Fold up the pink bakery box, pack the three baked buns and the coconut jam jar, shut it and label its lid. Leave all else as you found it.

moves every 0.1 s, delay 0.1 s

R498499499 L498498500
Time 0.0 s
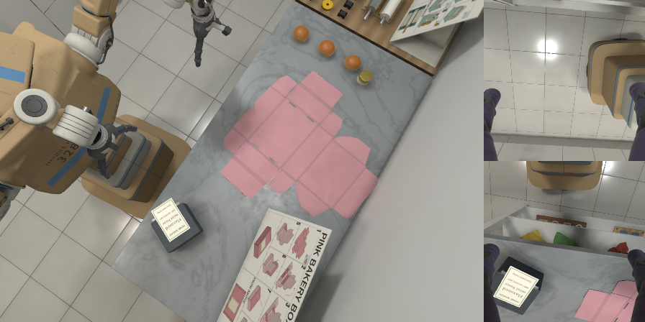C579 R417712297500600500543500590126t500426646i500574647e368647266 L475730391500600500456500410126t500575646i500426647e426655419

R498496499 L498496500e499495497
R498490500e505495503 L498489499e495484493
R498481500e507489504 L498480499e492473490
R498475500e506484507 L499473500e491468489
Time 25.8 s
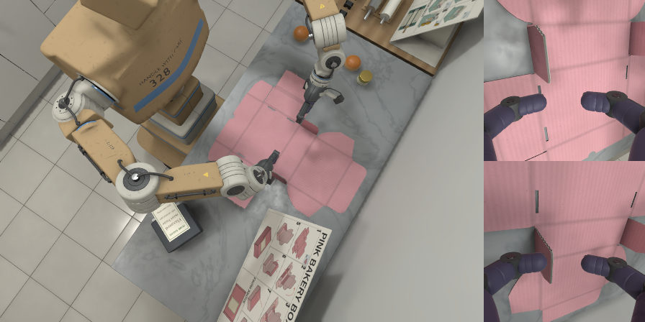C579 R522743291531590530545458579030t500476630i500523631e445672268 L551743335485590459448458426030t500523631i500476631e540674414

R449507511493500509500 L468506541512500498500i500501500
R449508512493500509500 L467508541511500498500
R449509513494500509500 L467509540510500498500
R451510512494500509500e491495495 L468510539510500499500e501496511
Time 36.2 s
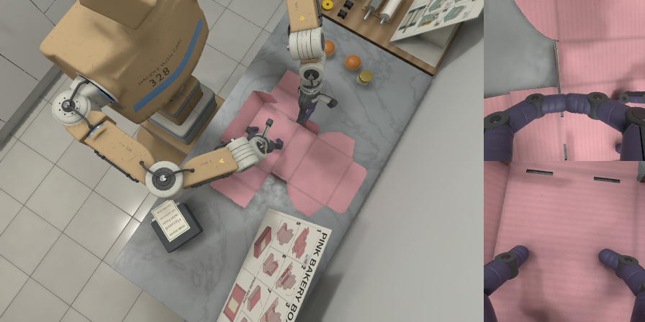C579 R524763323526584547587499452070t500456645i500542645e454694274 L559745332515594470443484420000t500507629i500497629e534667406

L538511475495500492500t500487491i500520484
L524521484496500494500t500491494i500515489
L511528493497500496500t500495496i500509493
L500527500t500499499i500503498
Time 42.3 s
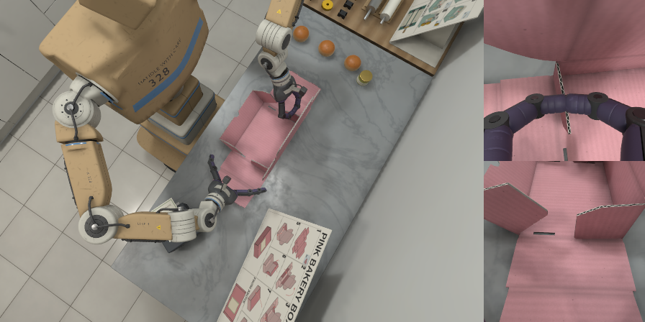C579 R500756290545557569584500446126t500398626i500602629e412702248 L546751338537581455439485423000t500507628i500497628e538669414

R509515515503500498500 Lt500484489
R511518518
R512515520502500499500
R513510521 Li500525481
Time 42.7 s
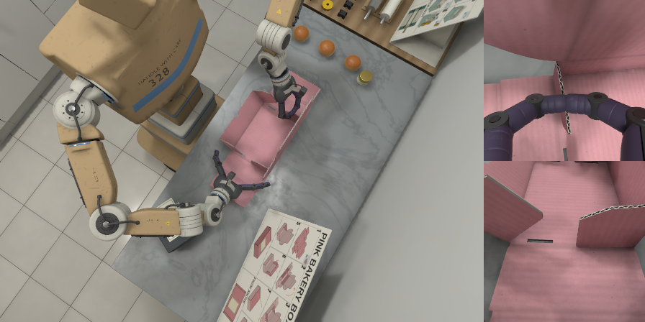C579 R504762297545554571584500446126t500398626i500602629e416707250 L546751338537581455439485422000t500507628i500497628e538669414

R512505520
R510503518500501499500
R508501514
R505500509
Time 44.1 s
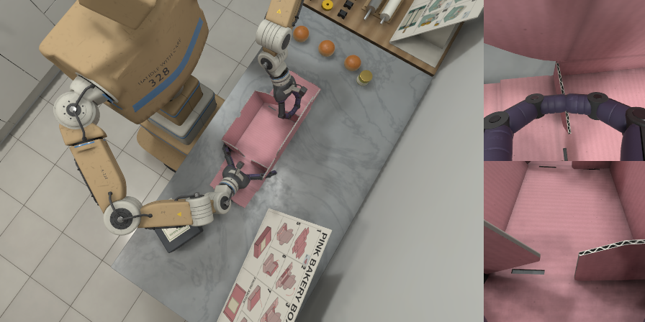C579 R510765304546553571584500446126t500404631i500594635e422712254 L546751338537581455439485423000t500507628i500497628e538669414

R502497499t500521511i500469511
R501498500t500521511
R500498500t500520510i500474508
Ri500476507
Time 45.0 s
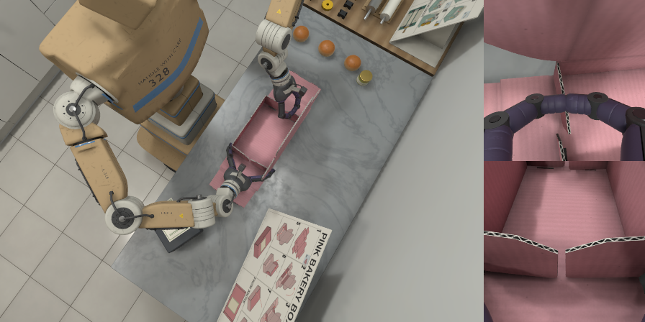C579 R511764303545553572584501446126t500414638i500581640e424711254 L546751338537581455438485423000t500507628i500497628e538669414

L499493502t500522501i500471502
L499488502t500521502i500474503
L499486505502500502500
L500483516506500508500
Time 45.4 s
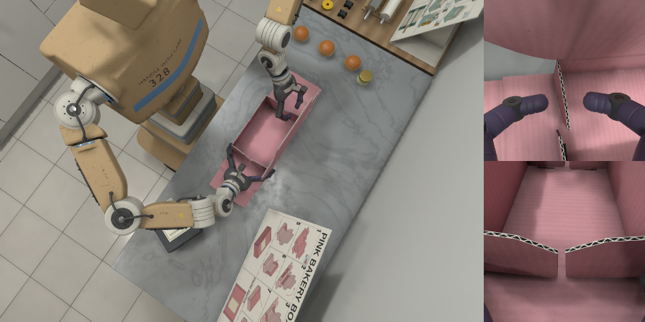C579 R511763303546553572584501446126t500414638i500582640e423711254 L545749339537582455438486423037t500528630i500474630e538667415

L501480529510500515500
L504483540511500518500
L507490545511500517500
L513501547509500514500
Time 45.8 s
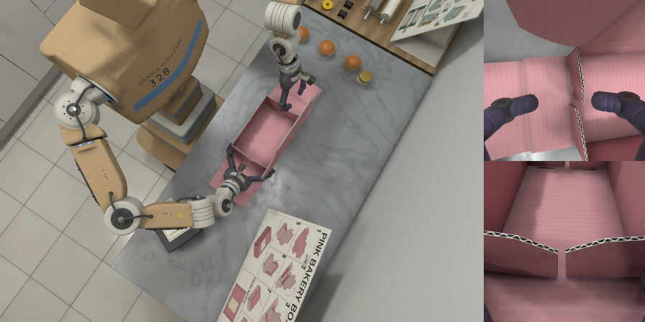C579 R511763303546553571584501446126t500414638i500582640e423711254 L546742349523591465441484421047t500533630i500469630e538662424

L517510546507500510500e504506528
L517519542506500506500
L516524535504500504500
L511530524503500503500
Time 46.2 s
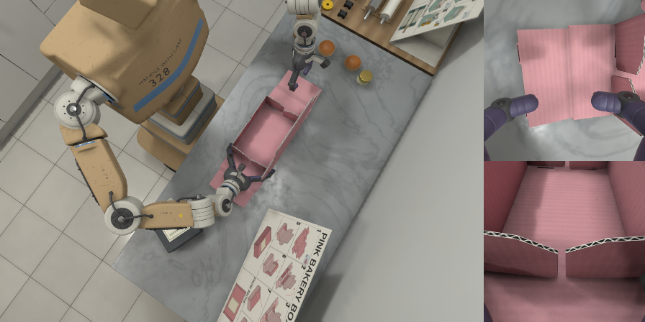C579 R511764303546553571584501446126t500414638i500582640e423711254 L552746368509596475443484419047t500533630i500468630e540664437

L507535515
L502534505
L498530499
L494520493
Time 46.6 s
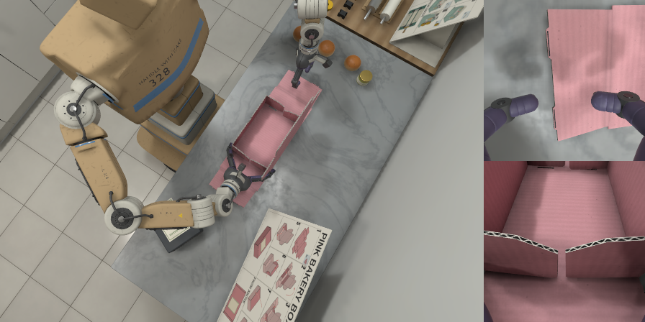C579 R511764303546553571584501446126t500414638i500582640e423711254 L556760374506597478444485419047t500533630i500468630e543672440

L492511489
L489504486
L488500484
L488497484
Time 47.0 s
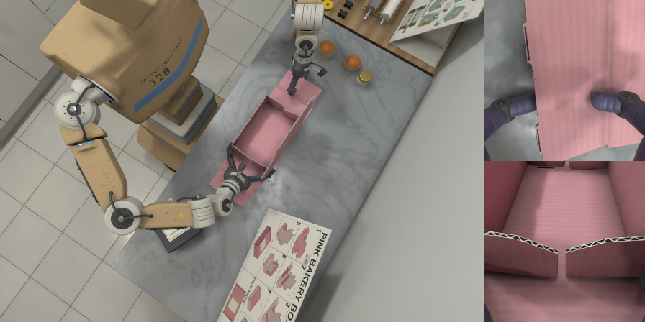C579 R511764303546553571584501446126t500414638i500582640e423711254 L553766370506597478444485419047t500533630i500468630e544676435

L489494485
L491488488
L493482491
L492478491498500502500
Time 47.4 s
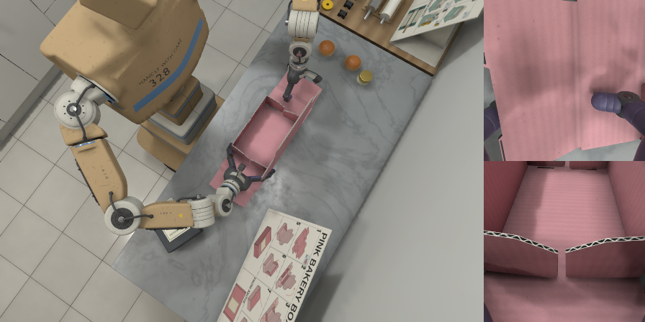C579 R511764303546553571584501446126t500414638i500582640e423711254 L549764364506597478444485419048t500533630i500467630e543675430

L492476490496501503500e497488500
L490473487492502505500
L487470483488502508500
Rt500517507i500475508 L484471480486503509500i500503500
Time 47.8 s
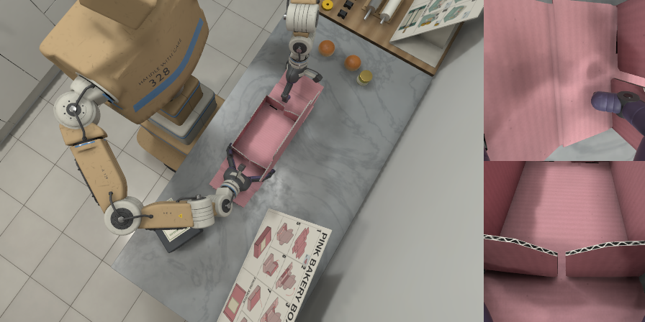C579 R511763302546553571584501446126t500414638i500582640e423711254 L545755359502596472443478421050t500533630i500466631e542670431

L483473477486503509500
L482477475486503509500i500505499
L481480473487503509500
L482486475488503508500i500504499
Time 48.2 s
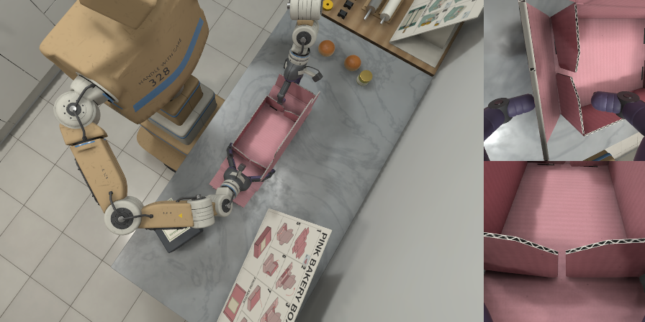C579 R511763303546553571584501445126t500414638i500582640e423711254 L539744349489588454445456429049t500532630i500466631e542671436

L484490478490502506500
L490495487494501504500
Li500503500
hold
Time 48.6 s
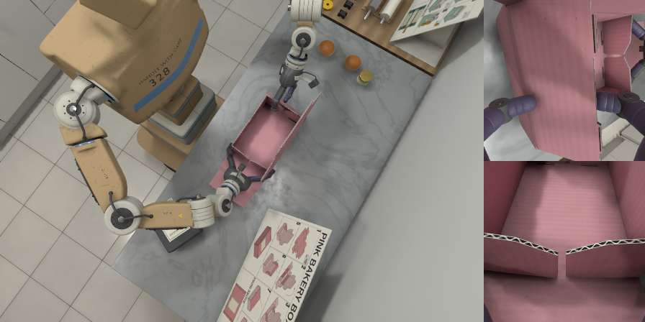C579 R511764302546553571584501445126t500414638i500582640e423711254 L533739340480580444447443437049t500533630i500466630e543674435

Li500505500
L499499501t500496500i500509500
L506495509498498502500i500508500
L516490519496496504500i500506500
L527489535495495507500t500496500i500500501
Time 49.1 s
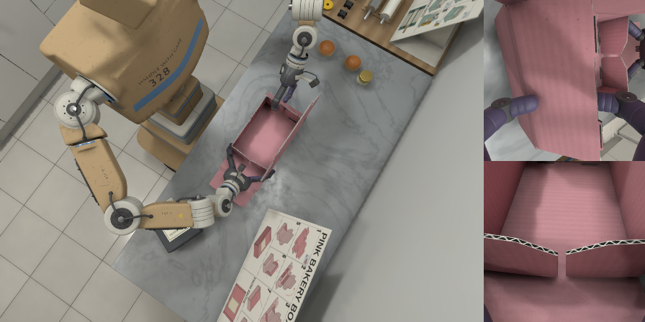C579 R511764302546553571584501445126t500414638i500582640e423711254 L534738341479579442448441438042t500530630i500471630e543675437

L535491545494495508500t500495499i500504499
L537501549493497507500i500505498
L533513546494499505500t500496499i500506498
L524526535496500504500t500496499i500505498
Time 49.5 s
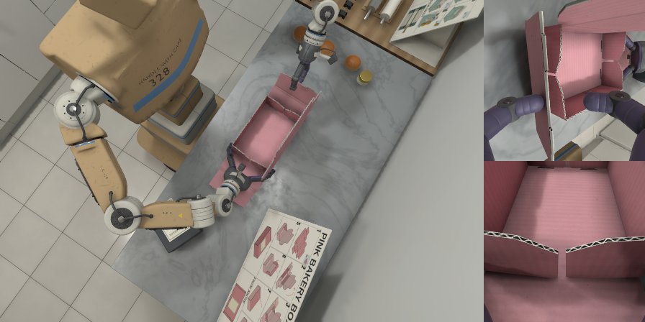C579 R511763303546553571584501445126t500414638i500582640e423711254 L547736357475571434459431440033t500525629i500475630e541679456

L514534523496500503500t500500501i500501502e499516511
L501532503497500502500t500496499i500509498
L489523486497499502500t500492496i500515494
Ri500474508 L479512471497499502500t500502501i500498501
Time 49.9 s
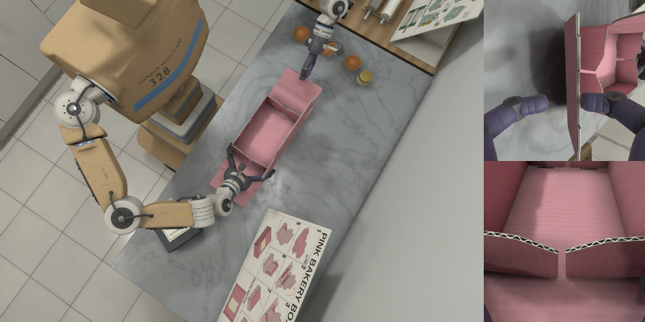C579 R511763303546553571584501445126t500414638i500582640e423711254 L554748367472566430462426445026t500522629i500479629e540686462

L475501466497500502500
L474493465496500502500t500506503
L476491468496499502500
L478493471495499503500i500498501
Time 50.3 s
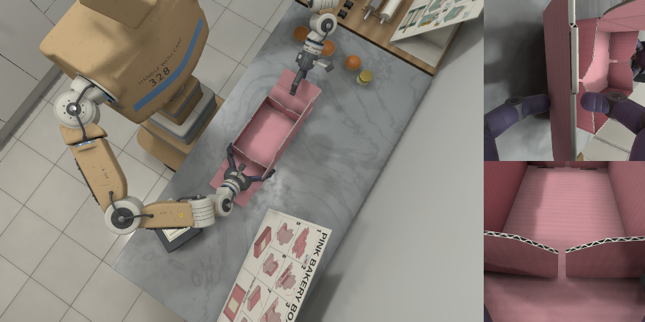C579 R511764303546553571584501445126t500414638i500582640e423711254 L545750354470562428465422448028t500523630i500479630e542690456

L481497474i500498501
L484502480501499497500
L486508484508497491500
L489513490514495485500i500501501
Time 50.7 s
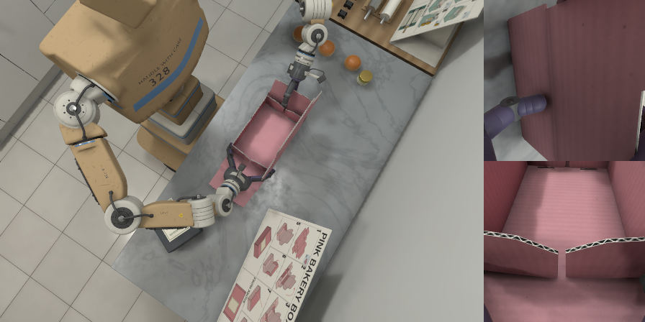C579 R511764303546553571584501445126t500414638i500582640e423711254 L538748343470559425466420450032t500525630i500476630e544691449

Re502501500 L491517492518495481500t500497500i500501501e503477462
L493520493519495479500t500494498i500506499
L498515494518495477500
L501519497518496476500i500508498
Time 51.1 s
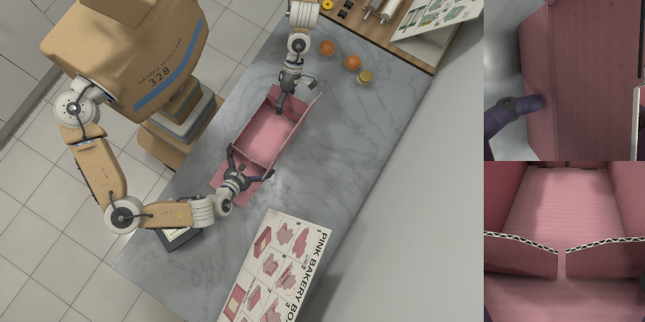C579 R511764303546553571584501445126t500414638i500582640e423711254 L536751341492580440453444432033t500522630i500473631e544681436

L504521498518497474500i500509498
L507524499515497473500t500499500i500510497
L507522495509498472500i500513497
L508516492500499473500t500498499i500517496
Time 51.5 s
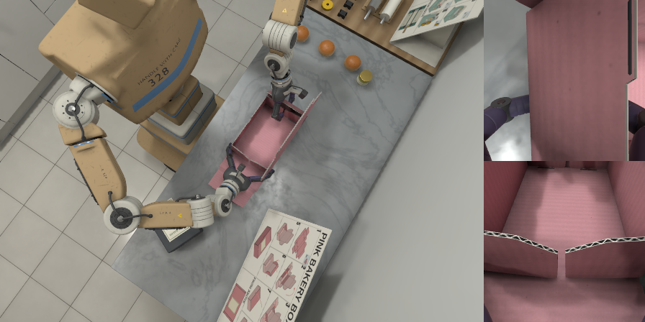C579 R511764303546553571583501445126t500414638i500581640e423711254 L539756340522591466445482418036t500520628i500467631e538671412

L508510491492500475500i500519495
L507507493488500481500t500498499i500520494
L505504495487501486500i500520494
R501499504 L502501497491502492500t500498500i500520494
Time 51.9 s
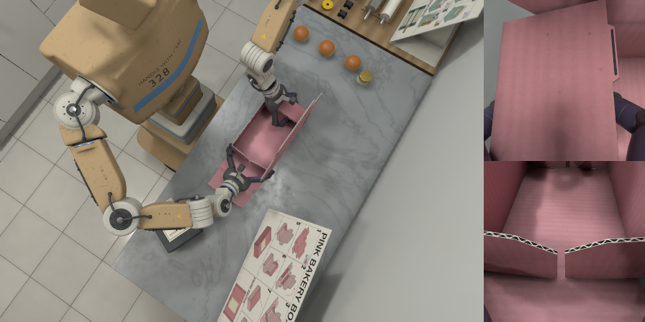C579 R511764302547553571583501444126t500414637i500581640e422711254 L544761338550579465445497416033t500518627i500468631e533675399

Li500520494
Li500521493
Lt500498499i500522492
Lt500499499i500517495
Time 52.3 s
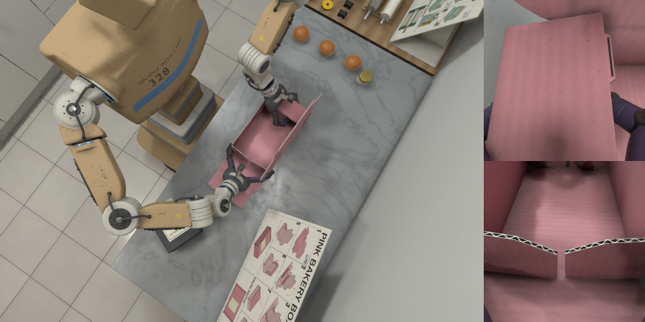C579 R511764302547553570583501444126t500414637i500581640e422711253 L545760337554575461445496417031t500516627i500468631e533676399

Lt500499500i500506499
Lt500502501i500499502
Lt500505502i500497505
L499502499497501497500t500505501i500499506
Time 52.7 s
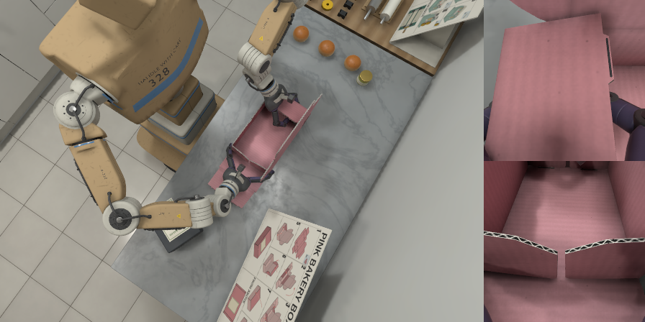C579 R511764302547553571583501444126t500414637i500581640e422711254 L544760337554574460444496417033t500516627i500465632e533676399

Li500501504
hold
Lt500501500i500506501
Li500508502
L499502502499501501500
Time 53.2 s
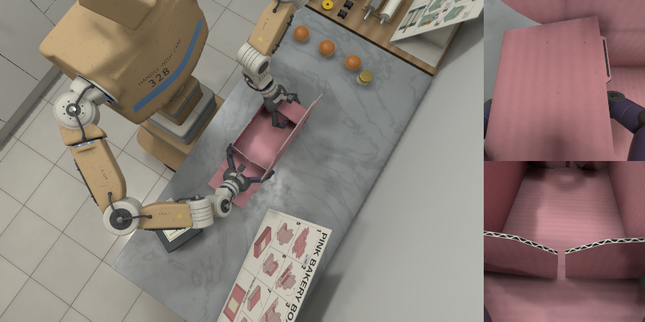C579 R511764302547553571583501444126t500414637i500581640e423711254 L544760336555573459444496417045t500521628i500459637e533676398

L499500504501501503500i500509501
L499496508504501506500i500510500
L499490510506502509500t500500499
Rt500516507i500474508 L499485512506502512500
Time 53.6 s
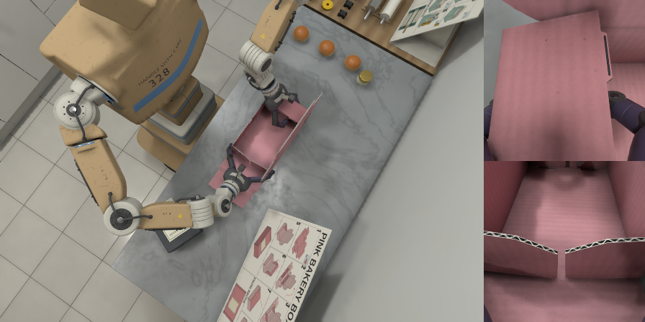C579 R511764302547553571583501444126t500414637i500581640e423711254 L544760338550578462443496418040t500521628i500465638e534674401

L499482513504502513500
L499478513502502515500e509486532
L499476514500502517500i500501499e509488536
L500474514498502518500t500500501i500500499e508492537
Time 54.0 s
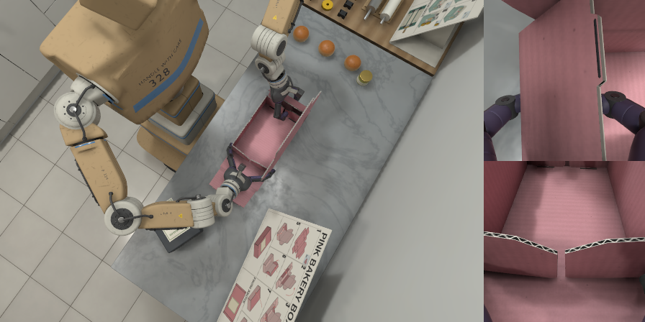C579 R511763303546553571584500445126t500414637i500581640e423711254 L543754342533588466442490419036t500521627i500468638e537669411

L501473513496503518500i500499499
L503471512495503517500i500498499
L504470513494503517500t500501500i500498499
L505473514492503516500i500497500
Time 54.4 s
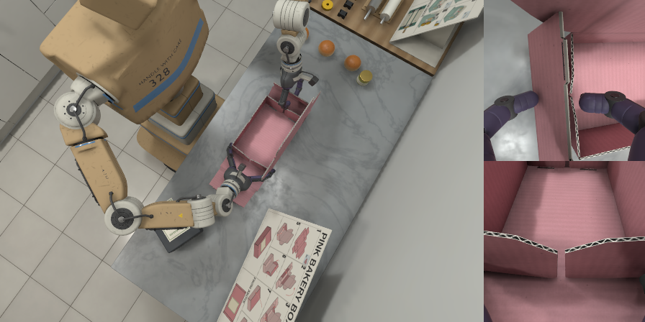C579 R511764303546553571584500446126t500414637i500581640e423711254 L543743347510592461444473422037t500521628i500467637e540666427

L507477516491503515500t500506501i500499498
L510481519490502514500t500508501i500502494
L512484520489502513500t500508501i500503494
L510489517490501510500t500505501
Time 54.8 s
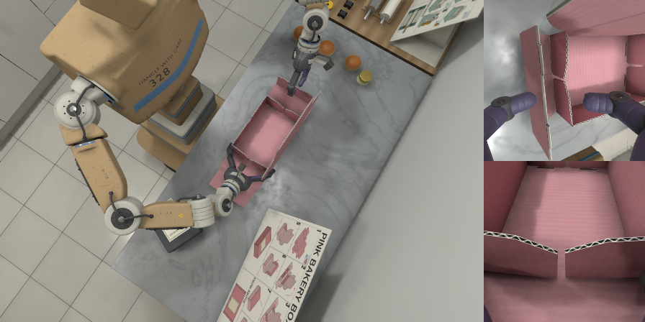C579 R511764303546553571584500446126t500414637i500581640e423711254 L546733353489586450449452429044t500527629i500466635e541669443

L508492512493501507500t500503501
L504495507496501504500
hold
Lt500501500
